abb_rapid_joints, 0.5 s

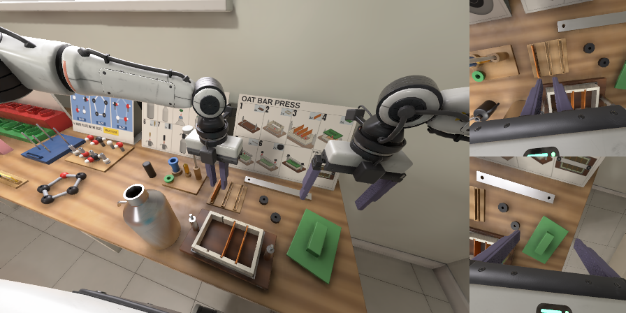R joints 109 44 -103 111 -77 85 -115, 421 -180 146, 0 0 -100, 0 -100 0, 128. L joints 114 32 -114 107 108 -74 62, 425 125 123, -1 -1 -100, -11 -99 1, 24. Torso joints 328. Base. Head 12 43. Camera 151 17 502, 72 15 -68, 21 -98 0
T_ROB_R: MoveAbsJ [108.7,44.1,-103.1,110.9,-77.4,85.4,-115.2], vmax, fine, tool0;
T_ROB_R: g_MoveTo 128.0;
T_ROB_L: MoveAbsJ [114.4,31.9,-114.4,107.0,107.7,-74.0,61.7], vmax, fine, tool0;
T_ROB_L: g_MoveTo 23.7;
Set_torso [328.0];
Set_base [0.0,0.0,0.0];
Set_head [12.1,43.0];

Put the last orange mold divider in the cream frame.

T_ROB_L: MoveAbsJ [108.3,31.5,-117.1,101.4,102.6,-70.3,58.6], vmax, fine, tool0;
